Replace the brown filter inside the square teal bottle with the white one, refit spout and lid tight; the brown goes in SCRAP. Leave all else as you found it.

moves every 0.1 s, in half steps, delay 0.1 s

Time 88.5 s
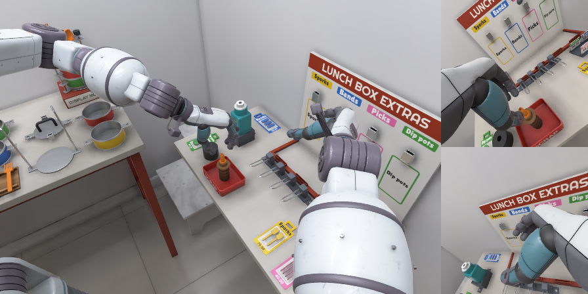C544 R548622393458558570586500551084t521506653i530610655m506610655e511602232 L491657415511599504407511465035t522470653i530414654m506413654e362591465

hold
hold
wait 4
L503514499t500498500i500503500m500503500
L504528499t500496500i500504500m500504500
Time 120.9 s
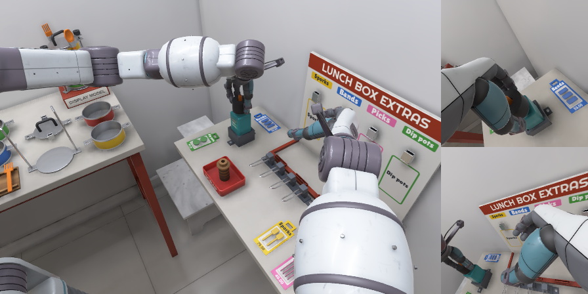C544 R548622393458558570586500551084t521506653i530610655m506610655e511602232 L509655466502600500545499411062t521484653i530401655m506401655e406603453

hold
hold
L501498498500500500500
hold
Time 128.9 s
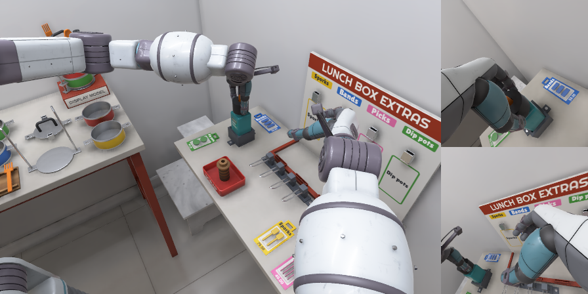C544 R548622393458558570586500551084t521506653i530610655m506610655e511602232 L509655467500600501508501400051t522479653i530407654m506408655e399595458

L498500499498596499500e409458539
L498500499499596497500t502468492i499522495m500512497
L499500497497596497500
L498500499497596497500
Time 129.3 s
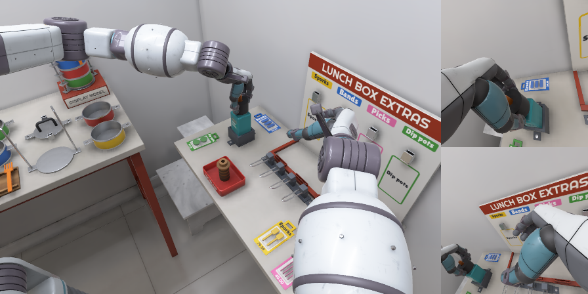C544 R548622393458558570586500551084t521506653i530610655m506610655e511602232 L509655466499600501441500419049t522477653i530407655m506408654e382587466

L497500501497588497500e450458516
L497500501496578499500
L500498500496568499500e483466511
L500500500496556499500
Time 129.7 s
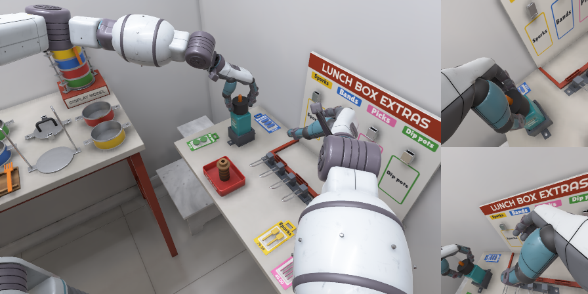C544 R548621393458558570586500551084t521506653i530610655m506610655e511601232 L508655466500600501405500469049t522477653i530407654m505408654e371579469

L499500502498544499500
L499498502498540499500
L500500500498540499500
L500500500498542499500t499468492
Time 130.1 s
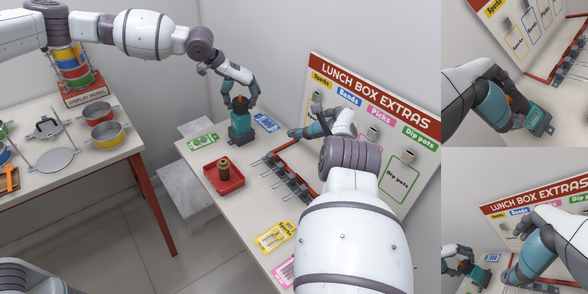C544 R548622393458558570586500551084t521506653i530610655m506610655e511602232 L508655466500600501400500502049t524477653i529407654m505409654e370576470

L500498500498542499500
L500498500500542500500
L501498498500542500500t496468492
L501500498500542500500e525508494
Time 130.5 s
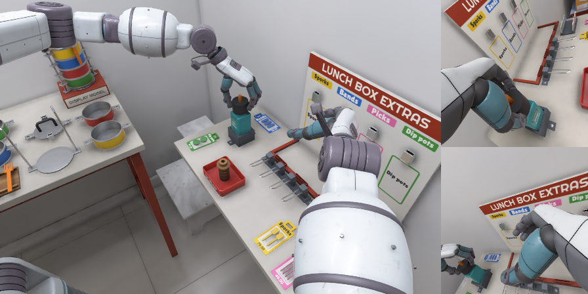C544 R548622393458558570586500551084t521506653i530610655m506610655e511602232 L508655466501600500405501531048t526477653i529407654m505410654e373577469

L501500498500544500500
L500500500499544502500t492469491
L501500498499540502500t488469491
L500500500500530500500
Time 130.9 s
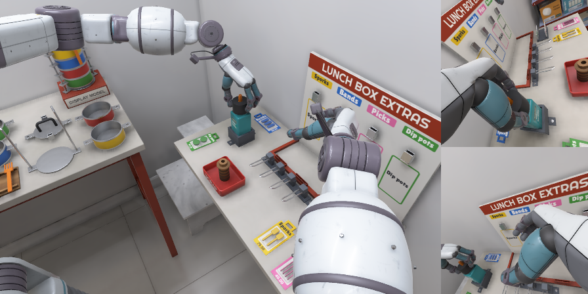C544 R548622393458558570586500551084t521506653i530610655m506610655e511602232 L508655466501600500416501554047t531476653i529408654m504410654e379580468

L501500503500520500500t487470492m503511497
L501500504500516500500
L501500504500518500500t485471492i501518496m503512497
L502500501500498500500
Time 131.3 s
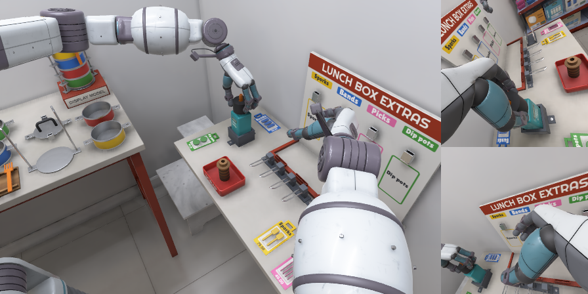C544 R548622393458558570586500551084t521506653i530610655m506610655e511602232 L508655466501600500426501567045t531475653i529411654m505408655e382581467

L502502501t486472492i500514497m502514496
hold
hold
hold
R502496501 L502502501500500500500t490473492i500510497
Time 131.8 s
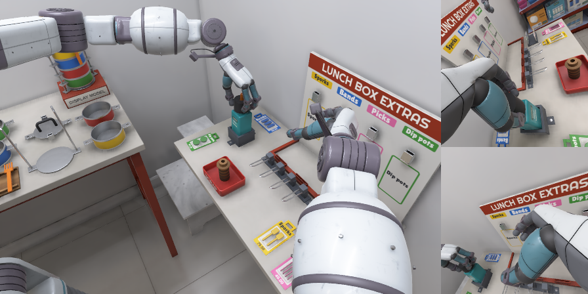C544 R547621393458558570586500551084t521506653i530610655m506610655e511602232 L508655465501600499424501565042t524474653i530415653m506407655e381581467

R502496501
hold
Li499508498
R502502501 Lt496478494i499507498m501513496
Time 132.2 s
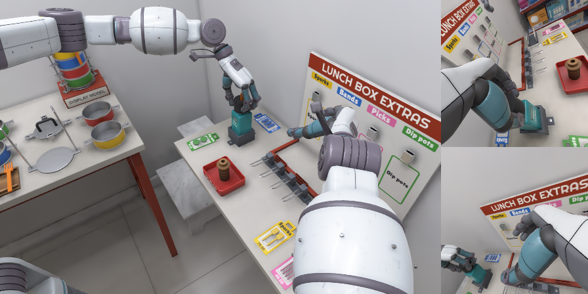C544 R547621393458558570586500551084t521506653i530610655m506610655e511602232 L507655465501600499423501564042t522474653i531417653m506407655e381581467

L505500504500504500500t496490498i500503499m500506498
L506500506502506501500t499500500i501500500m500499500
Lt499500500i500499500
L504500506501504498500t498500500m500499500
Lt498500500i499499500m500499500
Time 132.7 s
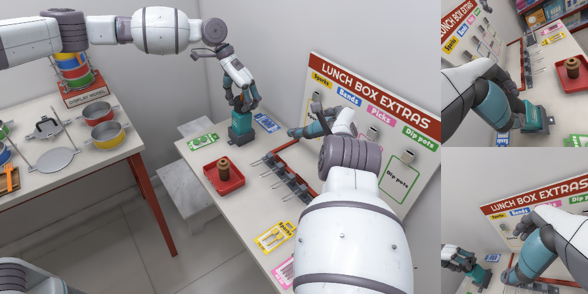C544 R548621393458558570586500551084t521506653i530610655m506610655e511602232 L508655465501600500425501566045t525476653i532416653m506406655e382581467

L502500505500500500500t497501500i500498500m500497500
L503500503502498501500t497505500i500492501m500495500
L501498503502496501500t496509500i499485501m500492500
L499482502t496512499i499482500m500491499
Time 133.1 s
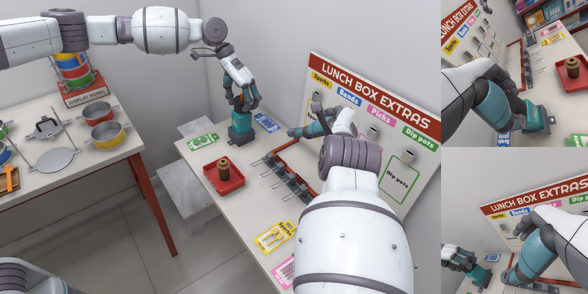C544 R548621393458558570586500551084t521506653i530610655m506610655e511602232 L508655465501600499425501567052t524480653i531411653m506403655e382581467

L499460502t498511499i499486500m500490499
L500436500t500509500i500490501m500491500
L498424499t501505500i500495501m500495500
L489420494500496500500m500499500
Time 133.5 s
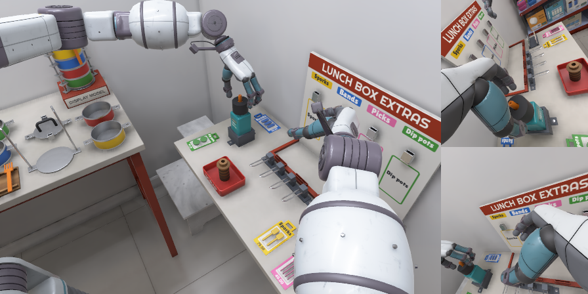C544 R548621393458558570586500551084t521506653i530610655m506610655e511602232 L508647466501600500424501566081t521492653i530392654m506391654e381579468

L479424488499490502500e465460513
L455436477499482502500
L431450467499474502500
L419466460499472502500
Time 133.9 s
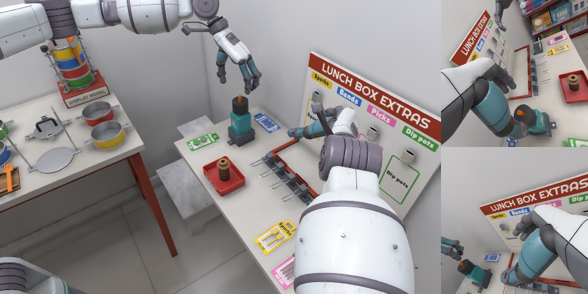C544 R548621393458558570586500551084t521506653i530610655m506610655e511601232 L504631463501600500420500560084t522495653i530390655m506390654e373571471

L423472459500472500500
L439480467498476499500
L459488479497484501500
L480496491
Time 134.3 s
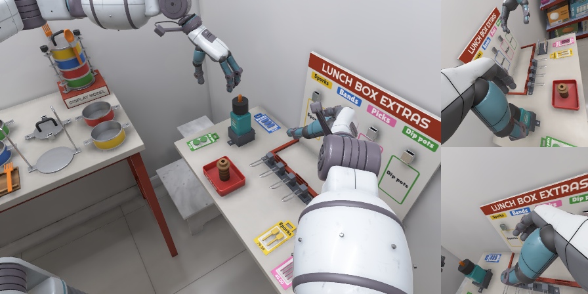C544 R547621393458558570586500551084t521506653i530610655m506610655e511601232 L488625455501600501409500542084t522495653i530390655m506390654e353563471

L496498499500498500500
L502500501
hold
hold
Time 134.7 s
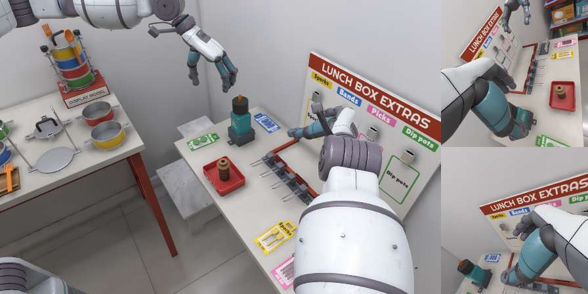C544 R548621393458558570586500551084t521506653i530610655m506610655e511602232 L486624453500600501408500539084t522495653i530390655m506390654e350561471

hold
hold
hold
hold
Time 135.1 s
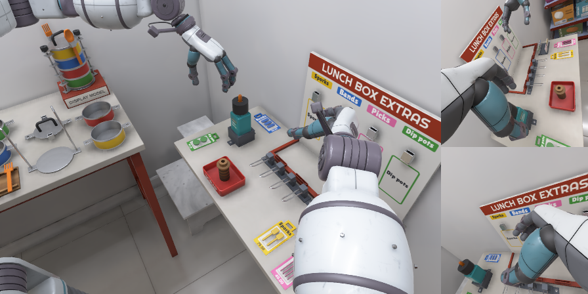C544 R548621393458558570586500551084t521506653i530610655m506610655e511601232 L485624453500600501408500539084t522495653i530390655m506390654e350561471

hold
hold
hold
hold
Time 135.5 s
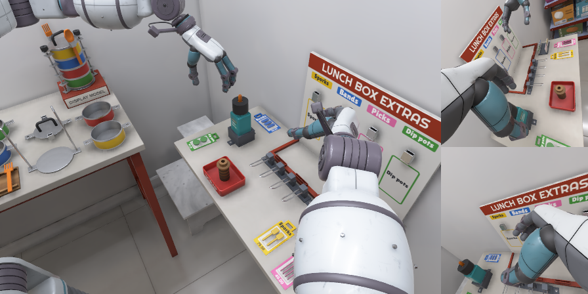C544 R548621393458558570586500551084t521506653i530610655m506610655e511601232 L486624453500600501408500539084t522495653i530390655m506390654e350561471

hold
hold
hold
hold
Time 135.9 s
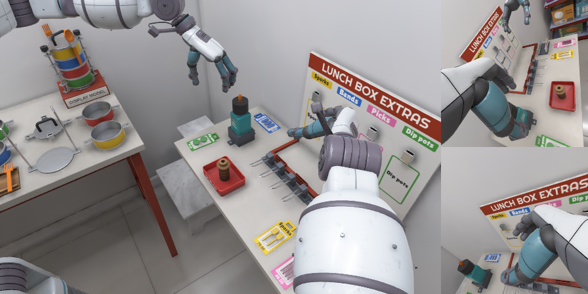C544 R548621393458558570586500551084t521506653i530610655m506610655e511601232 L485624453500600501408500539084t522495653i530390655m506390654e350561471

done
